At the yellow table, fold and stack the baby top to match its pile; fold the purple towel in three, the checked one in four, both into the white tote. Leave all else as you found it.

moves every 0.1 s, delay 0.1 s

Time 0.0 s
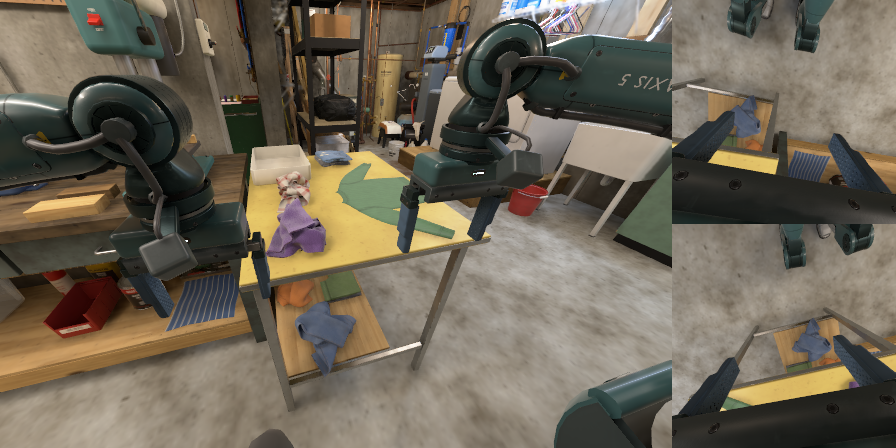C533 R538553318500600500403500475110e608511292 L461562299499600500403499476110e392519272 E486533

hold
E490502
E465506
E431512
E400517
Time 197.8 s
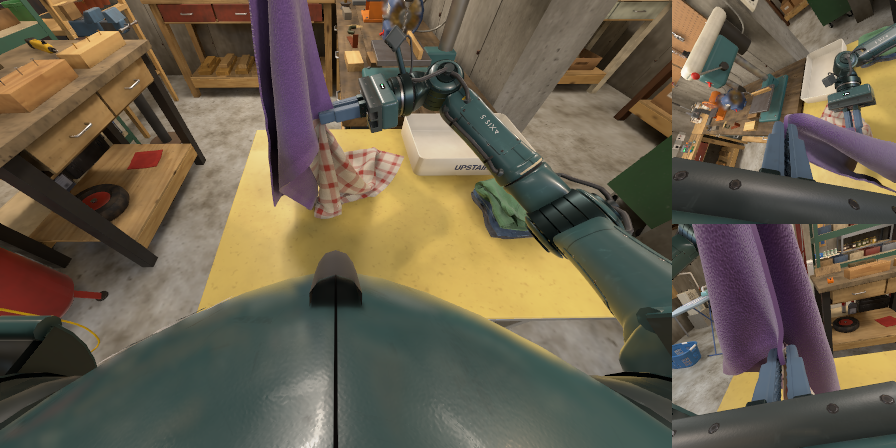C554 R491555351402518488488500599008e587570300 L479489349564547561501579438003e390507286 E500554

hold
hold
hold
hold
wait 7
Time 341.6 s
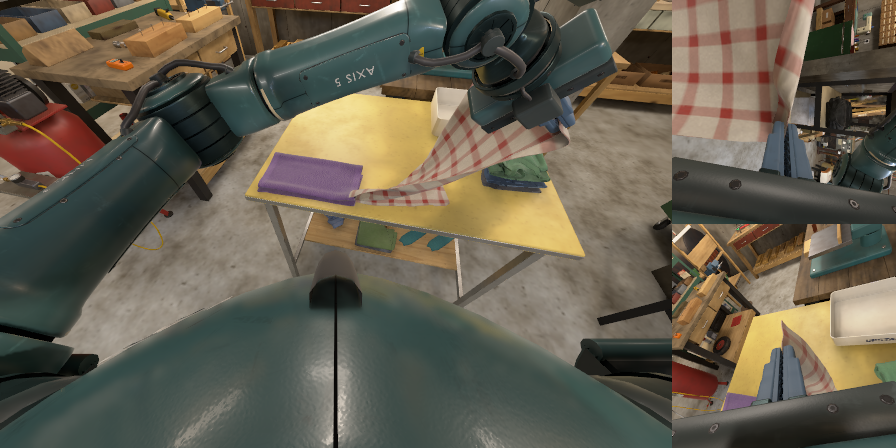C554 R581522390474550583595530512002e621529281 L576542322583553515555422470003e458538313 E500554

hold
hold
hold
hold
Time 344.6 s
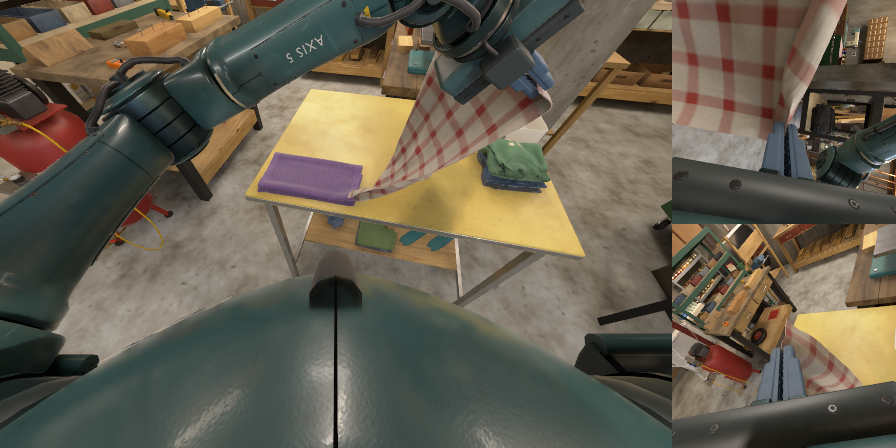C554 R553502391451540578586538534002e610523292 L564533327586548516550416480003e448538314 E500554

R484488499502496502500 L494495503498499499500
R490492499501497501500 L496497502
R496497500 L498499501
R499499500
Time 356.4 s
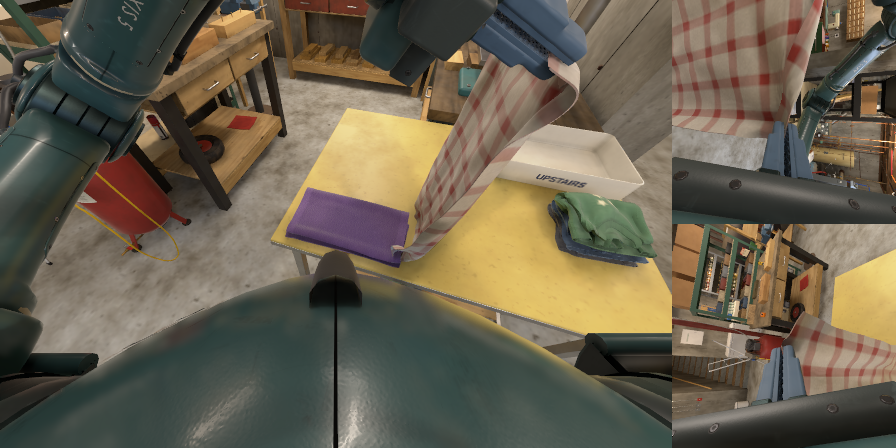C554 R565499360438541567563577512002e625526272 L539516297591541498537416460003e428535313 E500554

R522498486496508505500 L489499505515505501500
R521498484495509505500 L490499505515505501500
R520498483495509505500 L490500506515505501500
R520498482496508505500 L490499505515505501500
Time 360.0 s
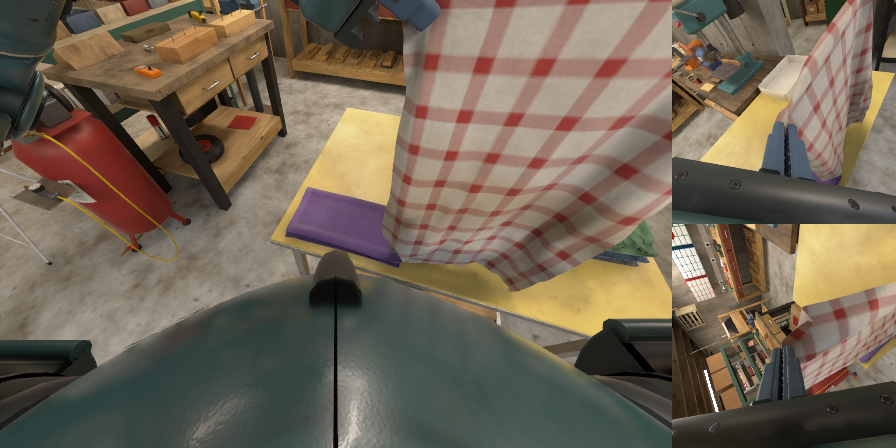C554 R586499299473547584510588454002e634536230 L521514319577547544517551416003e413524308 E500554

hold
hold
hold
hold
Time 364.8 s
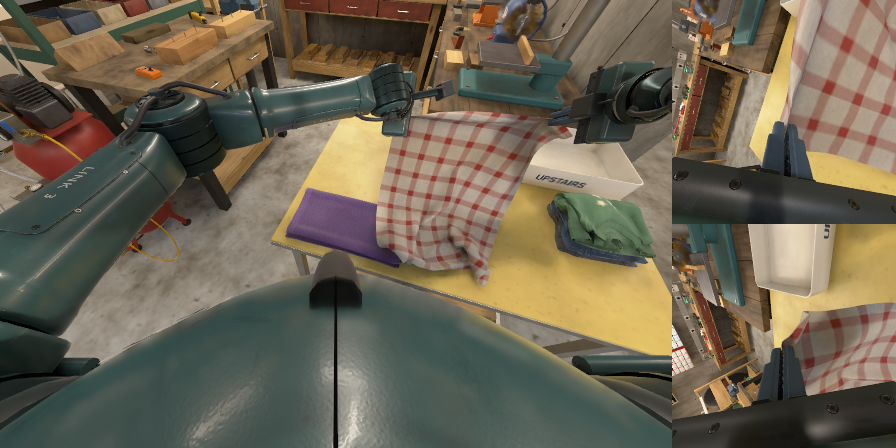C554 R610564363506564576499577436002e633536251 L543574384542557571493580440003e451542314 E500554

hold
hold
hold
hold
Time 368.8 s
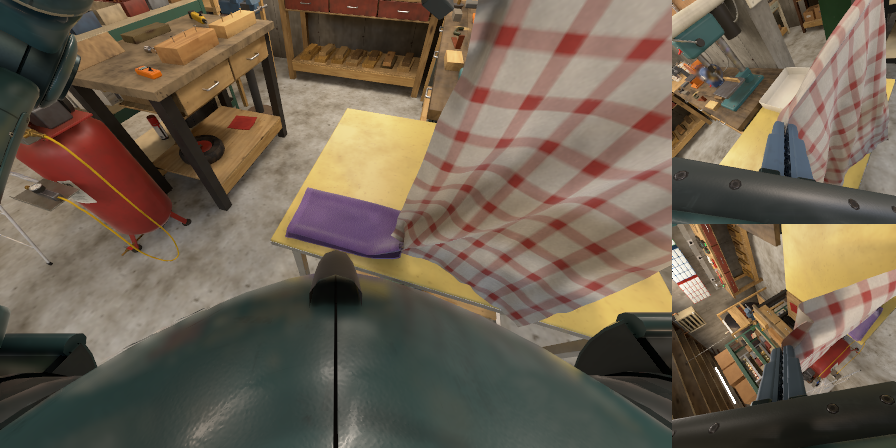C554 R599497288462547580496585448002e633542222 L534508315578544545513558420003e426517310 E500554

hold
hold
hold
hold
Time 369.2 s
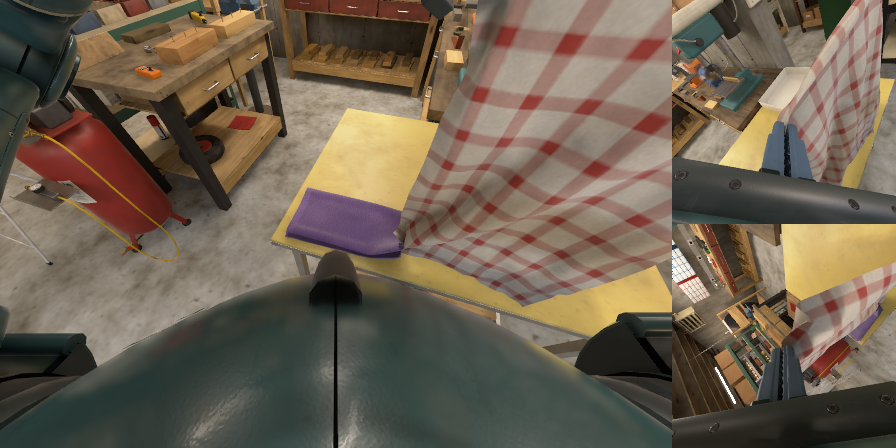C554 R599497288462547580496585448002e633542222 L534508315578544544513558420003e426517310 E500554

hold
hold
hold
hold
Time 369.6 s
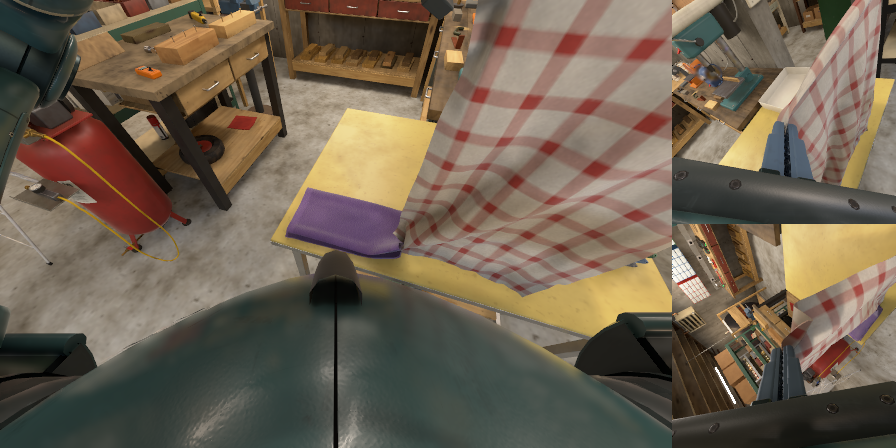C554 R599497288462547580496585448002e633542222 L534508315578544544513558420003e426517310 E500554

hold
hold
hold
hold
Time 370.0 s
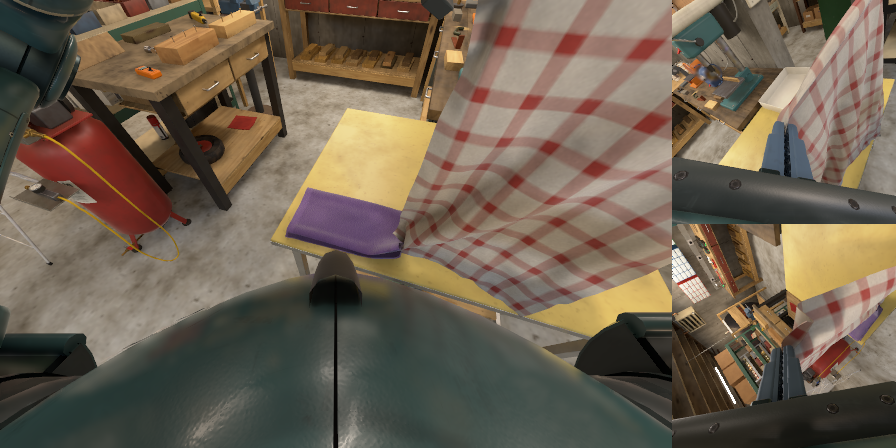C554 R599497288462547580496585448002e633542222 L534508315578544544513558420003e426517310 E500554

hold
hold
hold
hold
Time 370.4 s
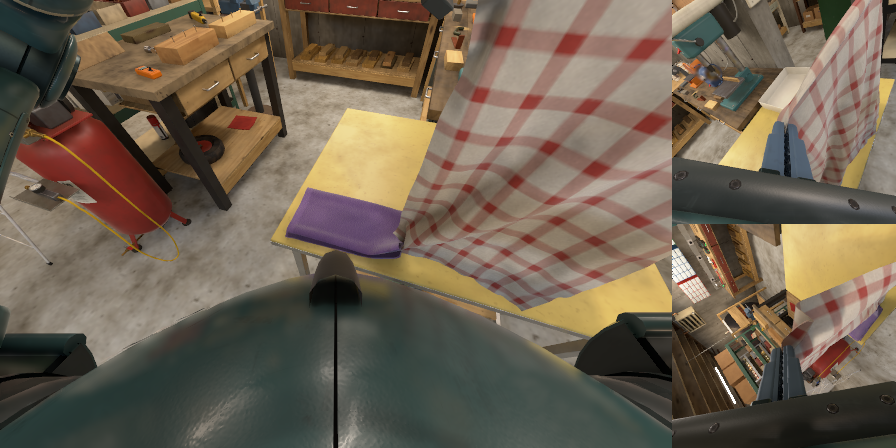C554 R599497288462547580496585448002e633542222 L534508315578544544513558420003e426517310 E500554

hold
hold
hold
hold
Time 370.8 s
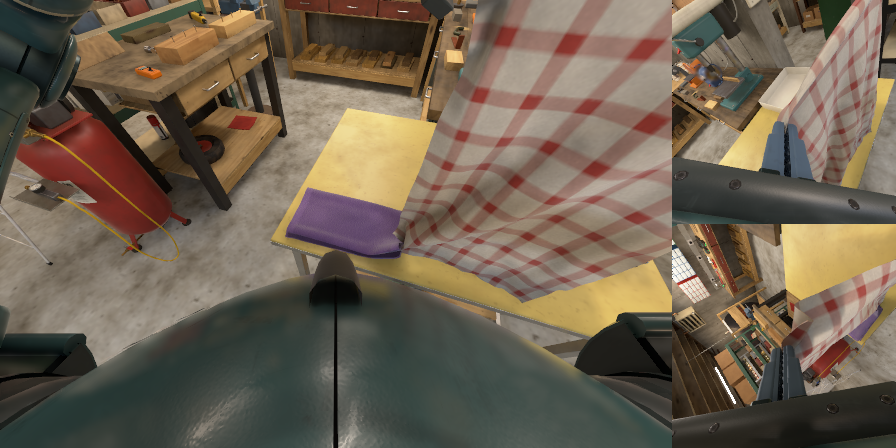C554 R599497288462547580496585448002e633542222 L534508315578544544513558420003e426517310 E500554

hold
hold
hold
hold
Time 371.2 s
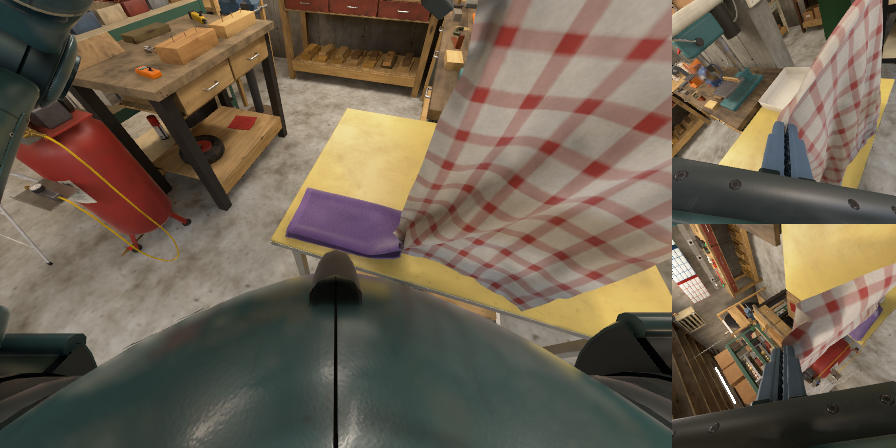C554 R599497288462547580496585448002e633542222 L534508315578544544513558420003e426517310 E500554

hold
hold
R504500505500501499500 L499500507500499501500
R506501512 L501500513500498502500
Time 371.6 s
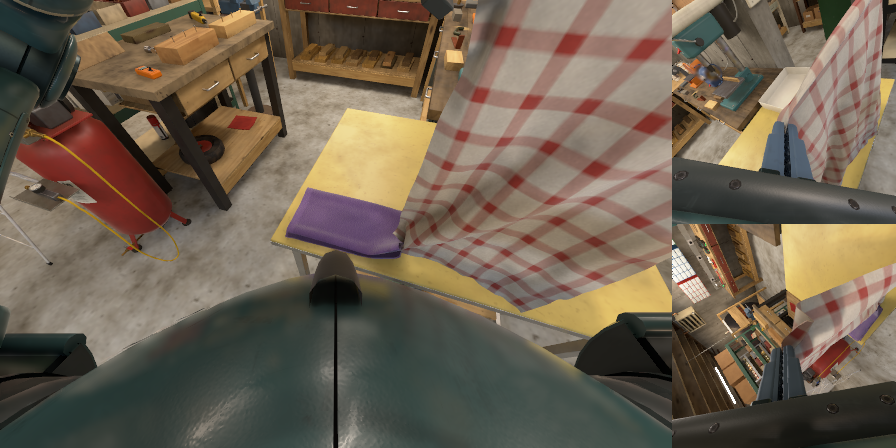C554 R599497288463547580496585448002e633542222 L534508315578544544513558420003e426517310 E500554

R508503521499502498500 L503502522501497503500
R509506528499503497500 L505504529502497503500
R509509531499504497500 L505506532502497504500
R509512531499504497500 L504507532502497505500
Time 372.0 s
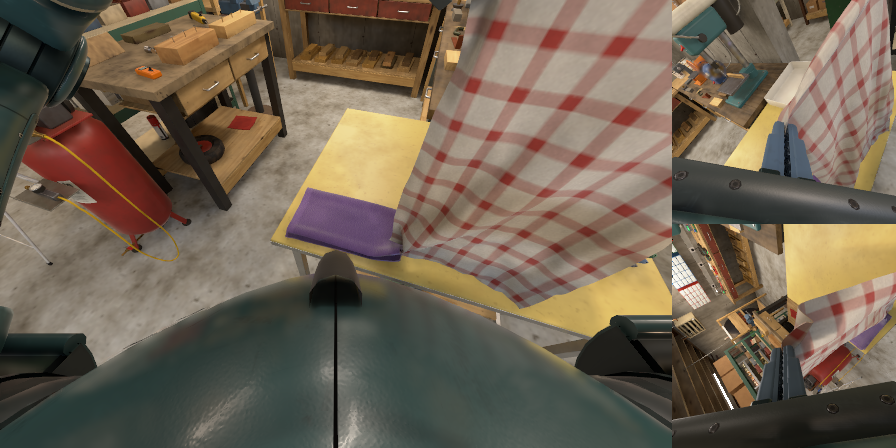C554 R602499298467550580497584446002e633540224 L537509324575546547512561421003e428517311 E500554

R508514530499504497500 L503509530503497505500
R507516528499503497500 L503513529503497504500
R506520527498503496500 L501518529502497504500
R505523527498504496500e500500503 L501521528502497505500
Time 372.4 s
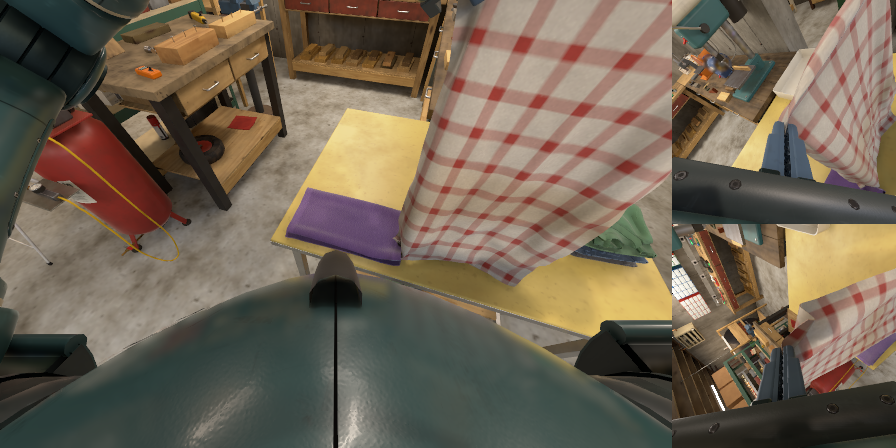C554 R604506311473552581497583445002e634539225 L539514336570549551509565424003e431518311 E500554

R504524526499504497500e500501502 L500525527503497505500
R503525525499503497500 L500526526503497505500
R503527525498503496500 L500527526503497505500
R504526525498504496500 L500527526502497505500
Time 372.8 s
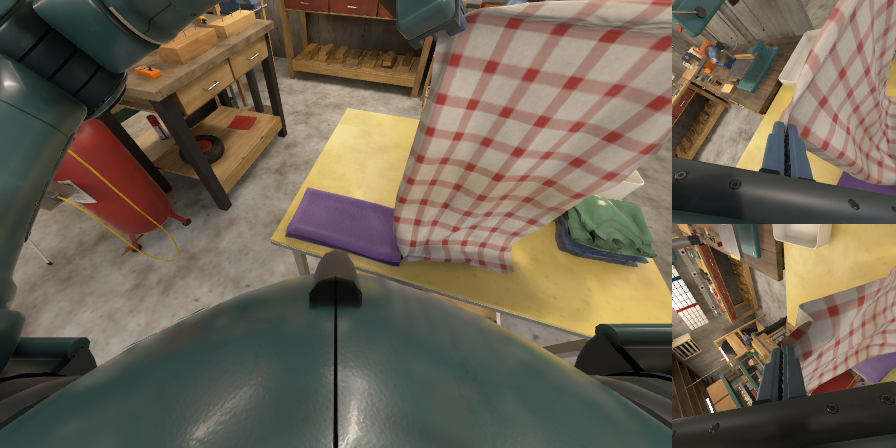C554 R605516322479555581498582443002e634538226 L540523347565552555507568427003e433522312 E500554

R504526526499504497500 L500526526502497504500
R504525525499503497500 L500525525503497504500
R504525524498503496500 L500526524503497505500
R504525524498504496500 L501527524503497505500
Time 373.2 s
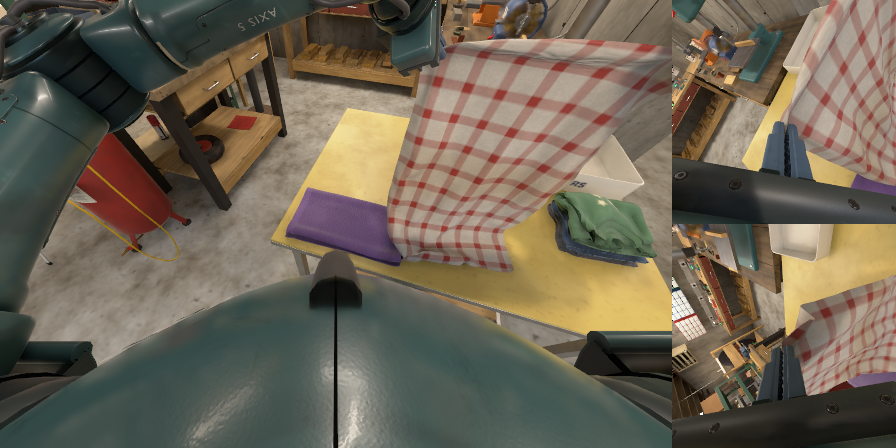C554 R606527333486558580498581441002e634537228 L540534358560554559504572430003e435526313 E500554

R504526524499504497500 L501527524503497505500
R504526525499503497500 L501527524502498505500
R504526524498503497500 L501528524502498505500
R505526524498503496500 L501528523503497505500
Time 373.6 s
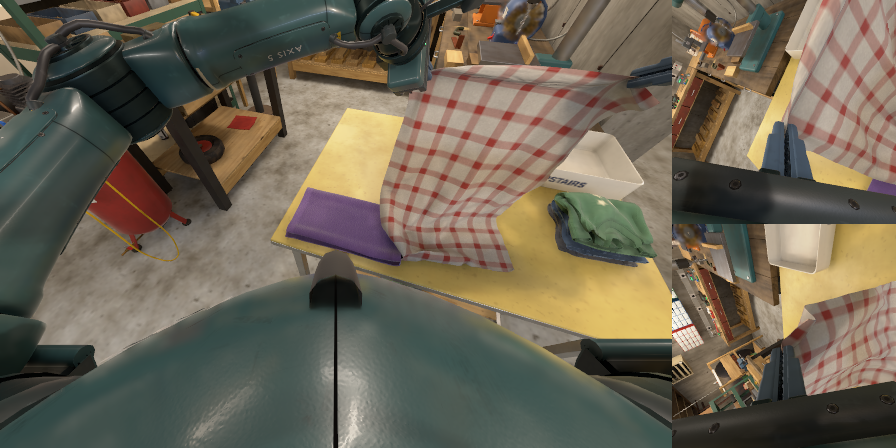C554 R607538344492560579499580440002e634535234 L541546368554556562500574433003e439530314 E500554

R505527523498503496500 L501528522503497505500
R505528522498504497500 L502528522503497504500
R505528522499504497500 L502529522503497504500
R506528523499503496500 L502529521503497505500
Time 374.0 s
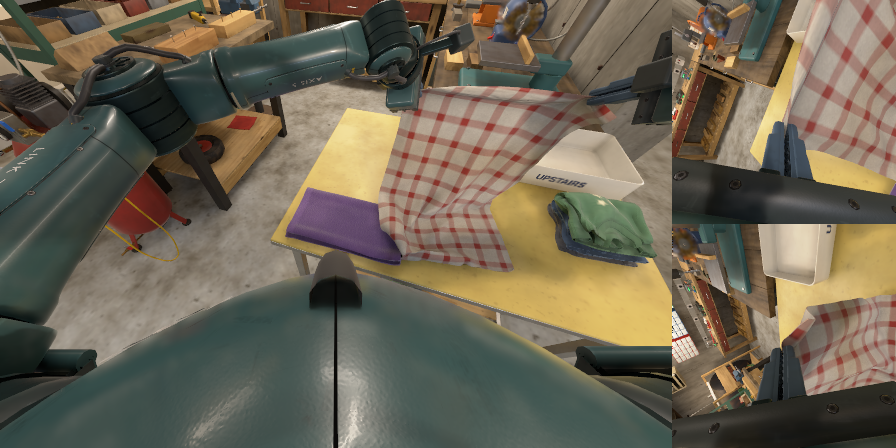C554 R609550354499563578499578437002e634535241 L543558377548557567497577436003e444535314 E500554

R506527521498503497500 L502528520503498505500
R505526519498503497500 L503526519503498505500
R504521515499503497500 L502521515502498504500
R503514510 L500514510501498502500
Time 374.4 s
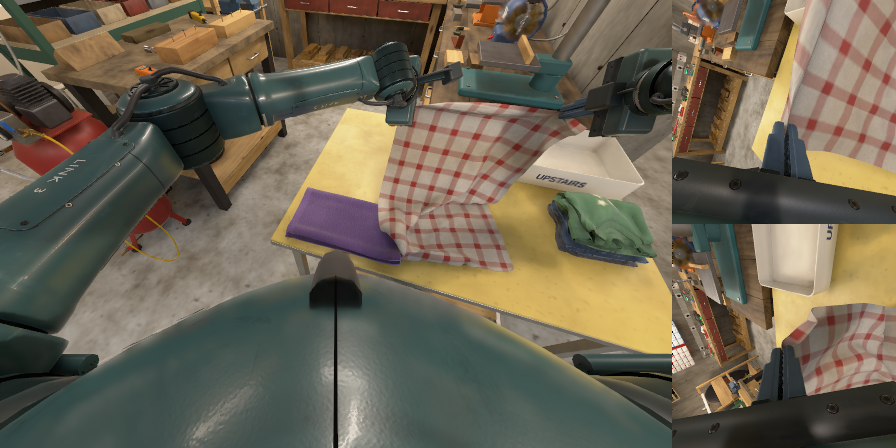C554 R611561363505564577499577436002e633536250 L544570385542558570493579439003e453540313 E500554

R502507505 L499507505
L499503502
R501501500
hold
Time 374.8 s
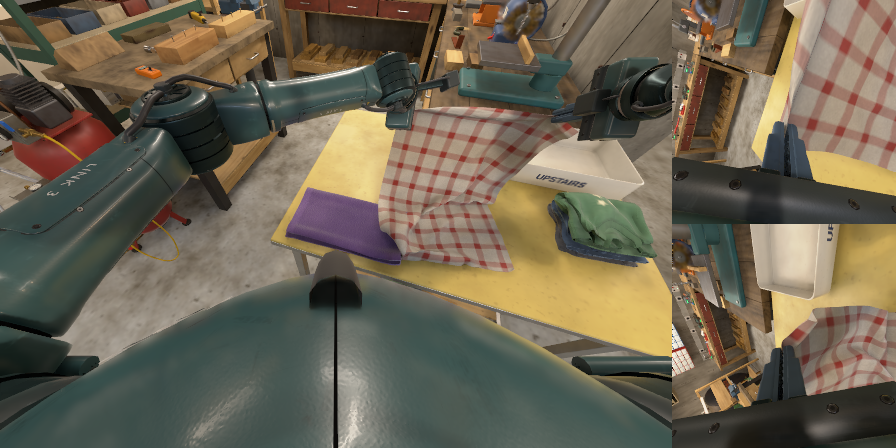C554 R612563364506564577499577436002e633536251 L545571386542557570493579440003e454541313 E500554

hold
hold
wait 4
R498501504500499499500e499497504 L496501501
R496501508e499497508 L492502501499498499500
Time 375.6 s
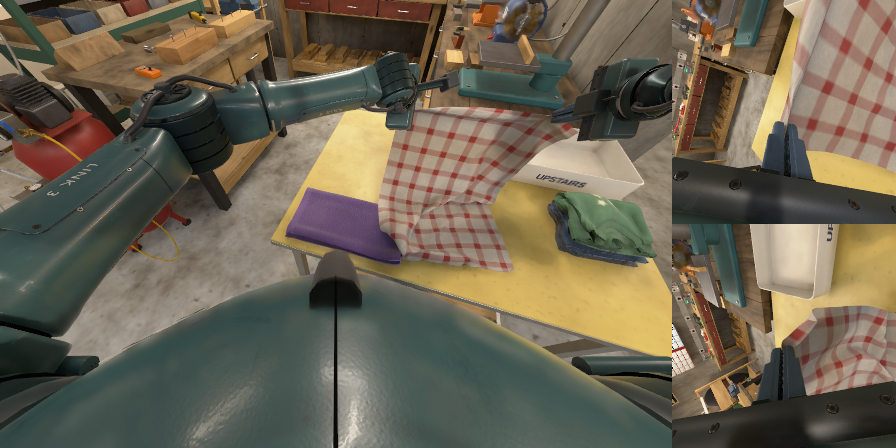C554 R611563365506564577499577436002e633537251 L544572386542557570493579440003e454541313 E500554

R492502513500497499500e498499514 L486503501499497497500
R488503518501495499500e497501518 L482504501498496496500
R486502521501495499500e496501519 L481503501498496495500
R486502521501495499500e495501520 L481503501498496495500
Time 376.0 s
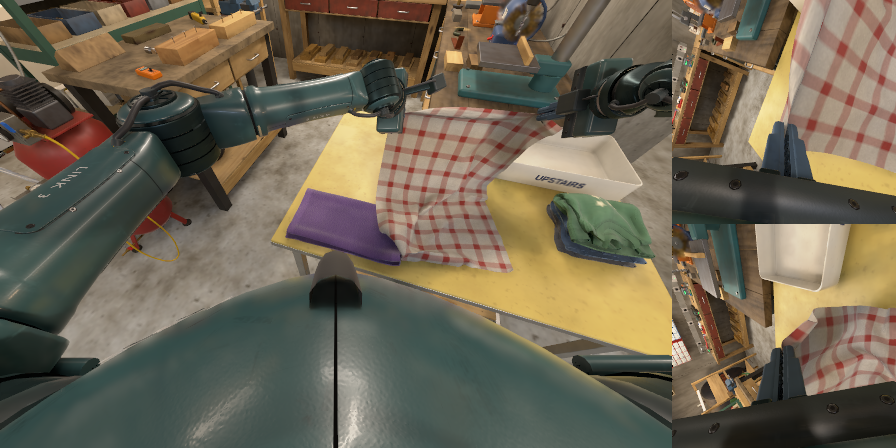C554 R606565372502563578504577437002e631537259 L537573387542557571500578438003e447543314 E500554

R486503520501495498500e495501519 L481503501498496495500
R487502519501496498500e494500518 L482503501498496496500
R490502516501496499500e496500514 L486502501498497497500
R494501511 L491502500499498498500
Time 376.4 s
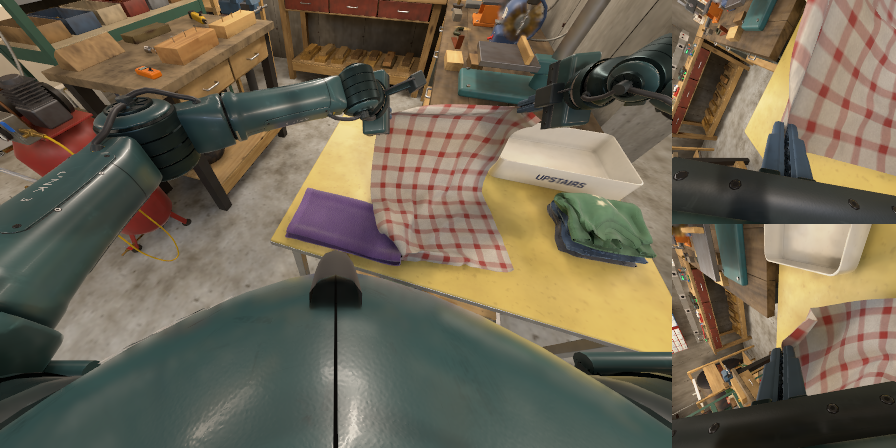C554 R601566380498562578510578438002e629537267 L530574387541556572508576436003e440545314 E500554

R498500505 L496501500
hold
L499500500
hold
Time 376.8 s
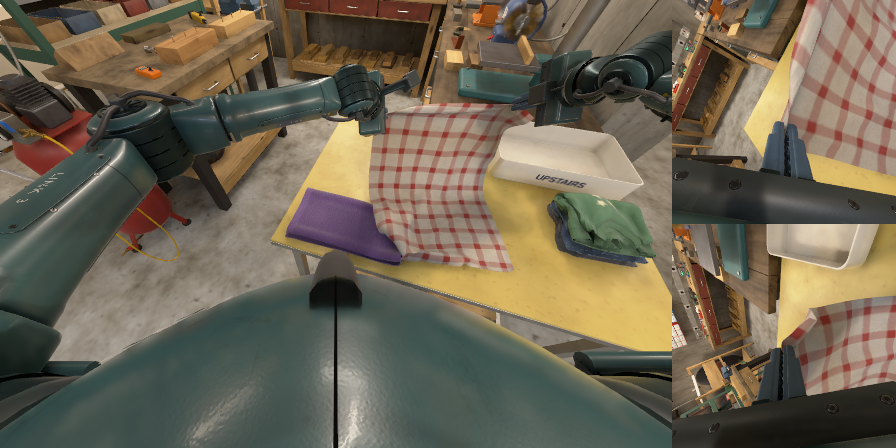C554 R600565382497562579510578439002e628536268 L529574387542556572510576435003e439545314 E500554

hold
hold
hold
hold
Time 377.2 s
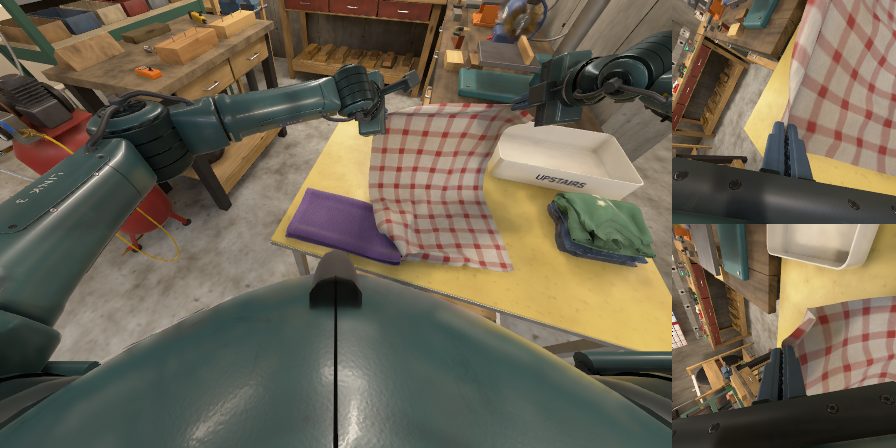C554 R600565382497562579510578439002e628536268 L529574387541556572510576435003e439545314 E500554

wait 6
R501500493499500500500 L499501495
R500501485498500500500 L498501487499500501500
R498502474497500501500 L497503478497500502500
R497504467495500502500 L497504471496500502500
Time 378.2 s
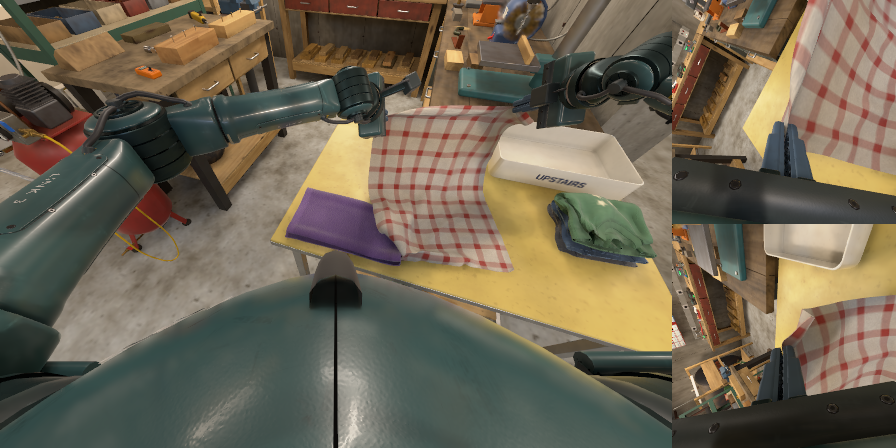C554 R600566378497563578510578438002e629536266 L529575384541557571509575435003e437545314 E500554

R498507464494500502500 L497507468496500503500
R497510464494499502500 L497509469496500503500
R497514464494499503500 L497511470496500503500e493500499
R498517466494500503500 L497513471495500503500e494501499
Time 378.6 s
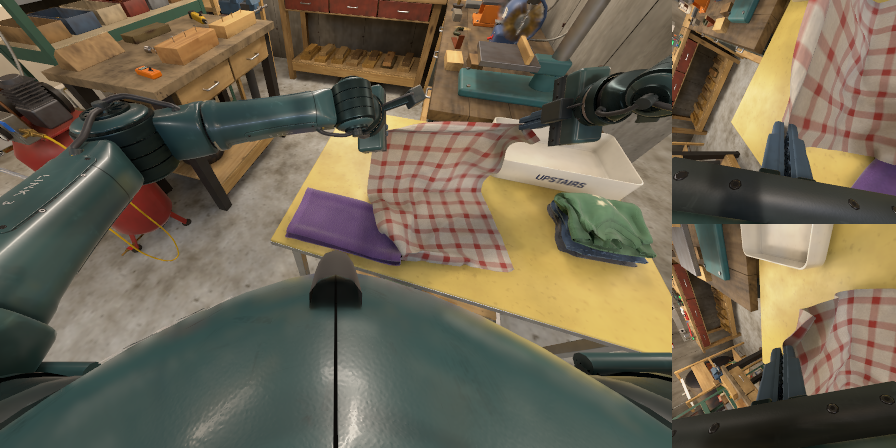C554 R598569362494569572508573432002e633536252 L528578370539562567506571430003e432546313 E500554

R498521468494500502500 L498516472495500503500e496504499
R498525469493500502500 L498520474496500503500e498506499
R498528470493500503500 L498522475496500503500
R498530470494500503500 L498523475496500503500
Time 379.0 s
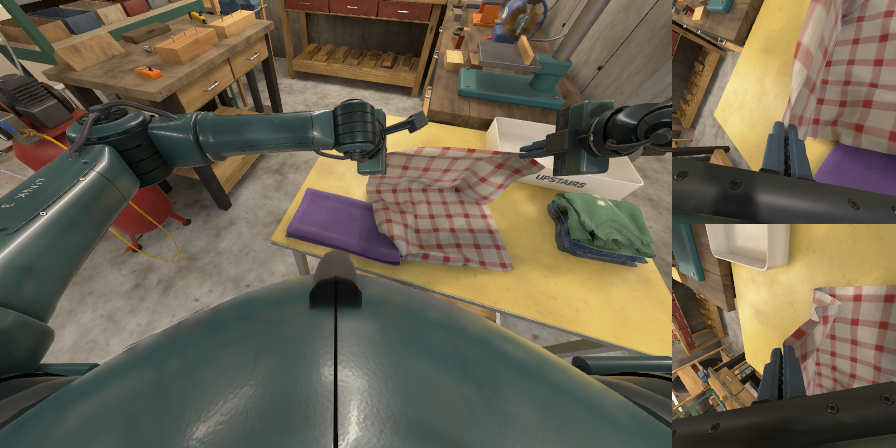C554 R597577350492574567506567426002e634537245 L527584359537567564504568427003e431547313 E500554

R499531470494500502500 L498522475495500503500
R499530471494499502500 L498520476495500503500
R498530471493499502500 L498519477496500503500
R498528471493500503500 L498518478496500502500
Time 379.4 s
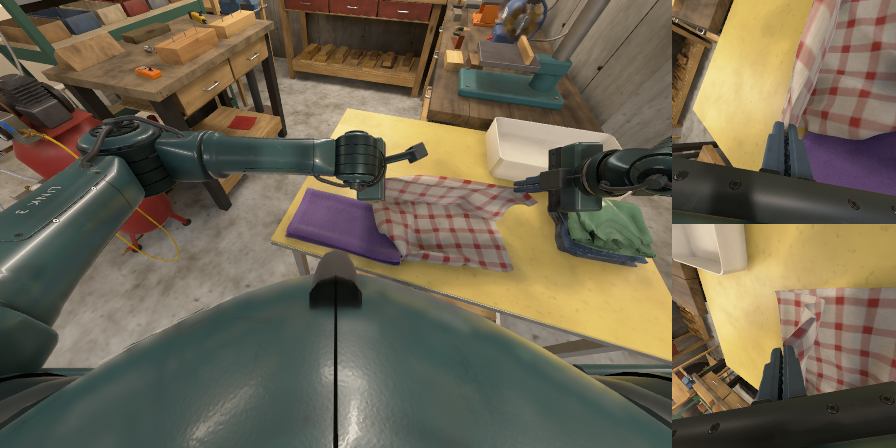C554 R596590338489579560504561421002e635536237 L526594348534573559501563422003e432551312 E500554

R498529471494500503500 L498518478496500502500
R498529472494500502500 L498517479496500503500
R498529473494500502500 L499516479496500503500
R499527476494500502500e500501493 L499515481496500502500
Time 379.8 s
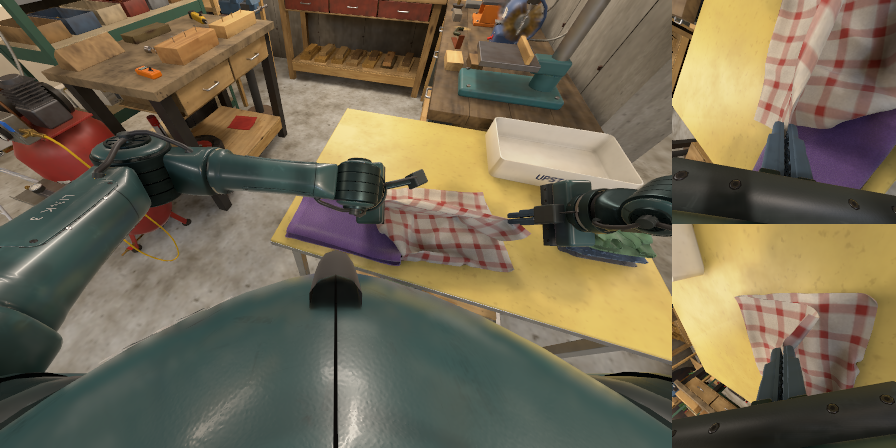C554 R595603326485584553502554416002e634535231 L525601339532577555498558419003e432555311 E500554

R499521481495499502500e500501494 L499512485497500502500
R500514488e500501496 L499507491498500502500
R500508493498500500500 L500503496
L499502499
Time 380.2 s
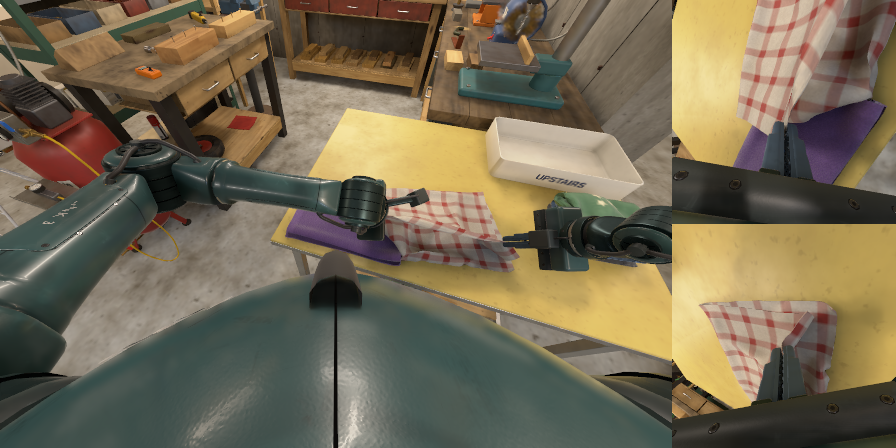C554 R595612318483586548501548413002e634535229 L525606333529581551497555416003e434558311 E500554

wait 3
R501500500
hold
R501502498 L499502499
R501506495 L499505496
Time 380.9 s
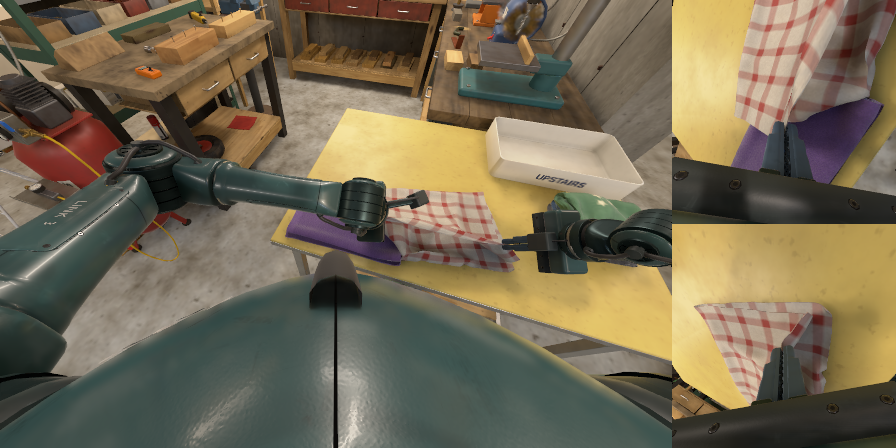C554 R595612318483587547501548412002e634535229 L525607332529581551497554416003e434558311 E500554

R501511491 L498508493
R500515488 L498510491
R500517487500500500500 L498511489500500500500
R499517488 L497510488
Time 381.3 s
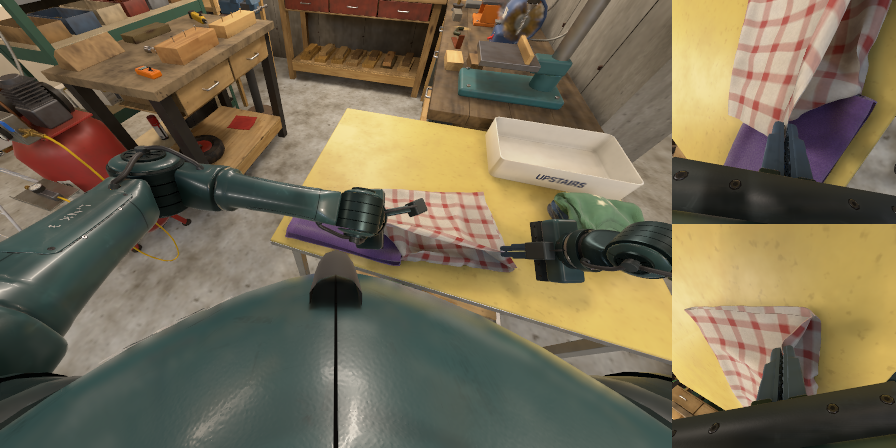C554 R595617314483587547501548412002e634535228 L525610330529581551497554416003e433560310 E500554

R499514491 L497508491
R500509494 L498505495
R501505497 L499502497
R501502498
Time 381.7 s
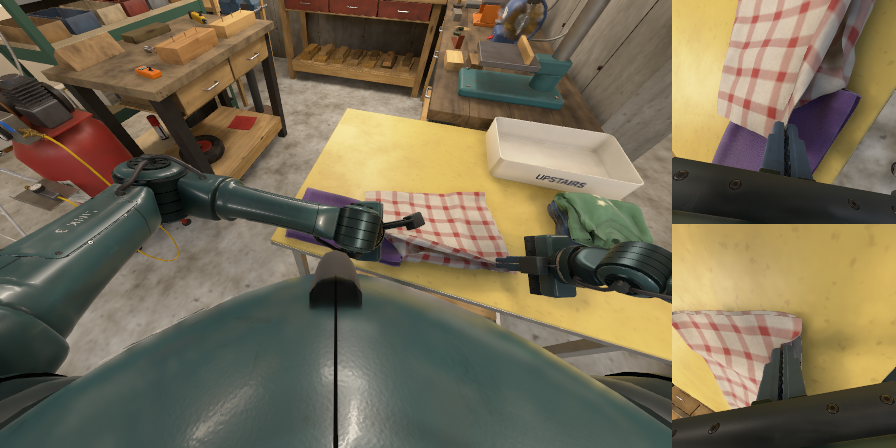C554 R594622311483586547501548412002e634535228 L524614326530581551497554416003e433562309 E500554

hold
hold
R501500500500500499510 L499500501500500500505
R502499500500499499516 L499500501500500500518
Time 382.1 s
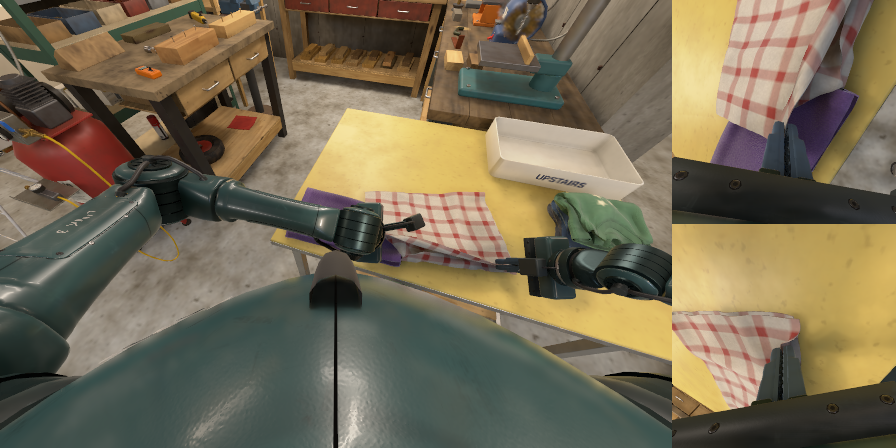C554 R594623310483587547501548412002e634535228 L524614325530581551497554416004e433563309 E500554

R501498500 L500500500501500499500
R500498500501499500510 L501500498501500498512
R499498498501498499500 L500501496501501498500
R498499494501498499500 L499501492501501498500
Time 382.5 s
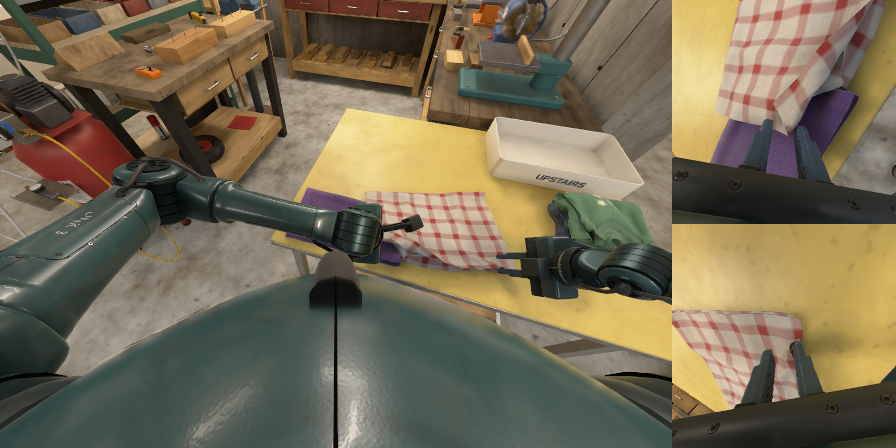C554 R594622310483586548503549413023e634535228 L524614325531580552498555417026e433563309 E500554

R498500489501498499500 L499502483501500498500
R497500485501498499500 L498502477501500498500e499505498
R498499485501497499500 L497501478501501497500
R500497488501498499506 L496499483501500498504
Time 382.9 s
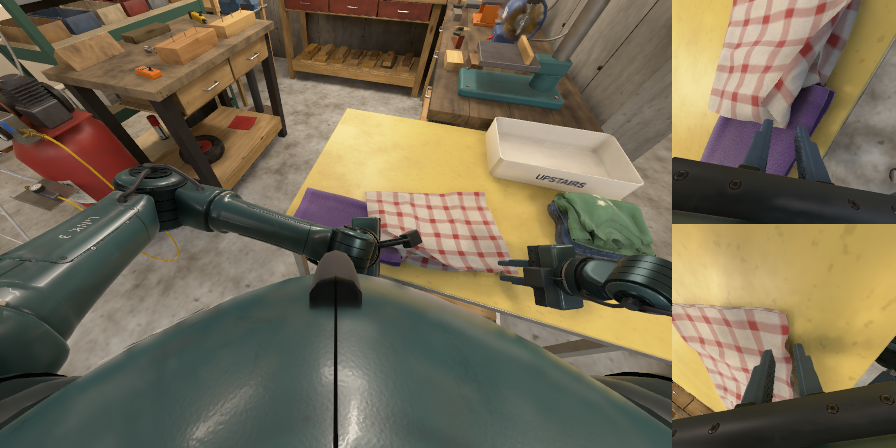C554 R594622305483586548507550414023e633533223 L523615317535577553499557418026e431566308 E500554

R502490492501498499500 L496492489501500498500
R502481494501498499506 L495483493501501498500
R503473496501498499500 L494475497501500498500
R504469497501498499500 L494471498501500498504
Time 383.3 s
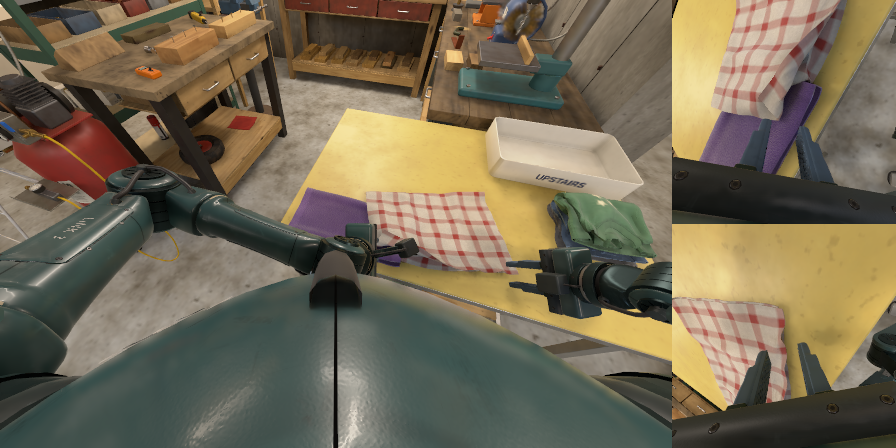C554 R594616302483585549510551415033e632530218 L521610313537576554500558419030e429565308 E500554

R503473498e493491481 L494476500
R502481499500499500500 L496483501
R501490500 L498491501501500500500
hold
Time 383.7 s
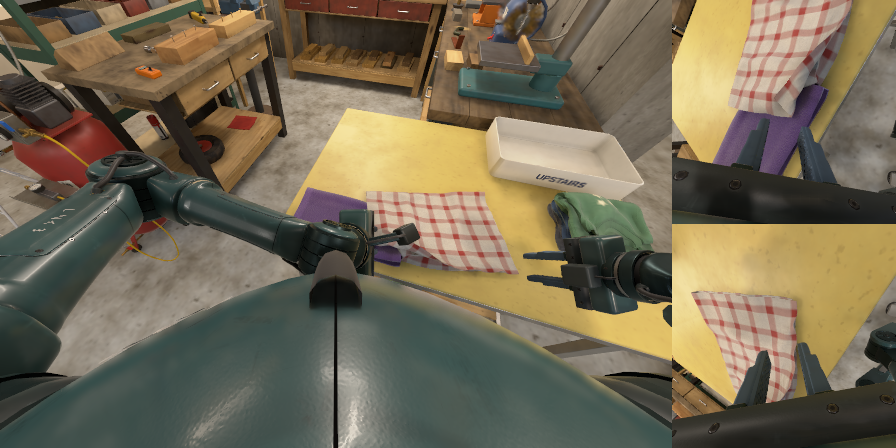C554 R596605301482585549512552415033e629525210 L519600313538574555501559419034e427560309 E500554

L500500500
hold
L501500501499500500500
L503501503498502499500
L506501506496504498503
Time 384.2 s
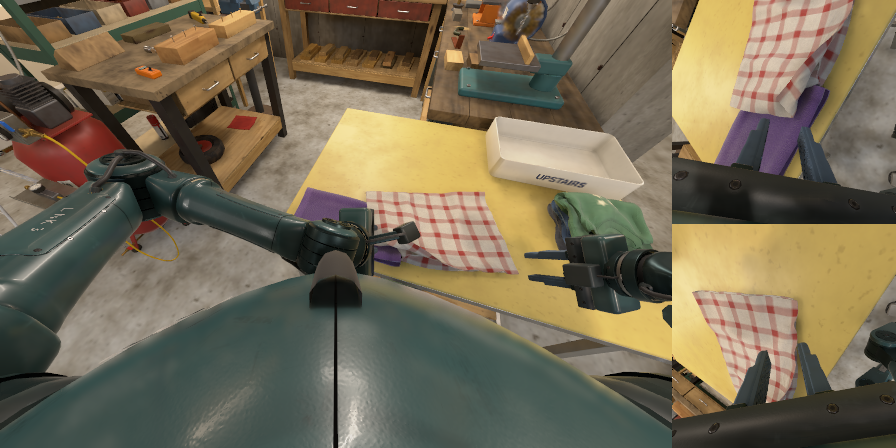C554 R596605301482585549512552415033e629525210 L519600313539575554500558419034e426560309 E500554

L511502510492506498500
L515502513489508497503
L515502513488509496500
L513502512488509495500
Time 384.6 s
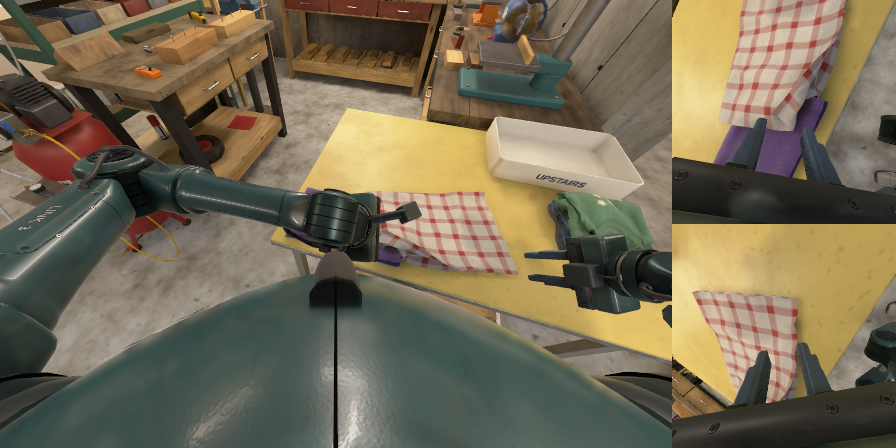C554 R596605301482585549512552415033e629525210 L524601318546579540494548412040e424559309 E500554

L512502510488509495500
L511503508488509496505
L509503507488509496500
L507503504488509496500
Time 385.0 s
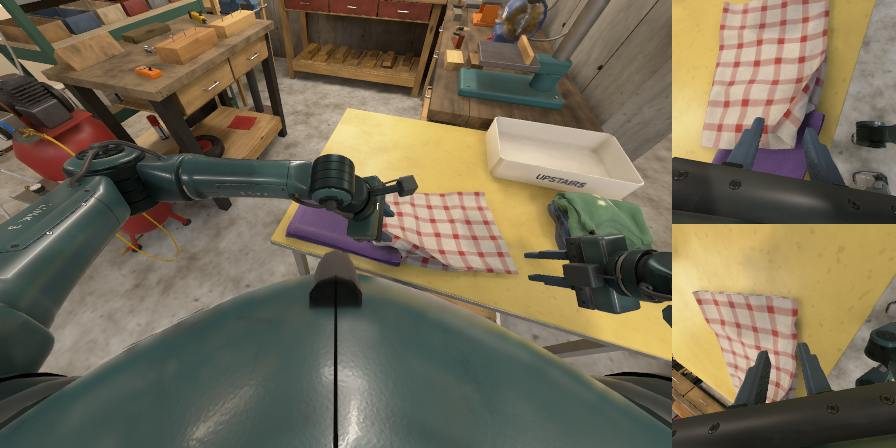C554 R596605301482585549512552415033e629525210 L529602322555581518484531406045e423557309 E500554

L504505502491507497500
L502506502495504498500
L501511502497502499500
L501515501
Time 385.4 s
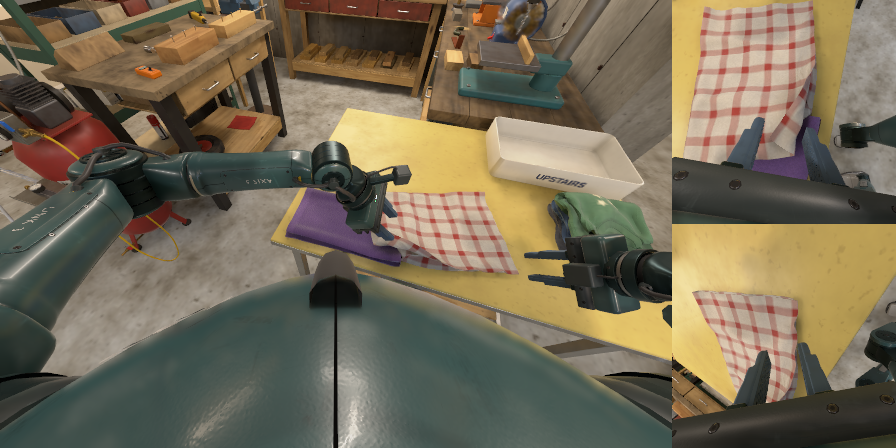C554 R596605301482585549512552415033e629525210 L531604323560580503477521405045e423559309 E500554

L500519501
L500519501
L500516500
L500511500
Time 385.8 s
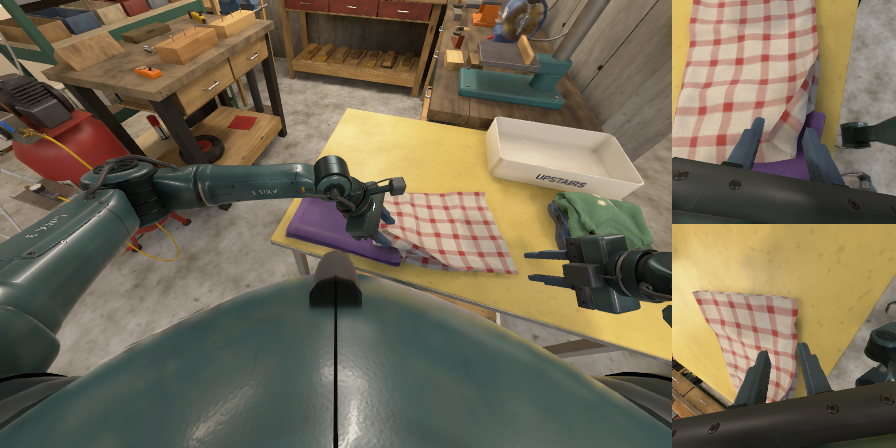C554 R596605301482585549512552415033e629525210 L531612324560580502476520405045e424563307 E500554

L500506500
hold
hold
L503501500499500501500
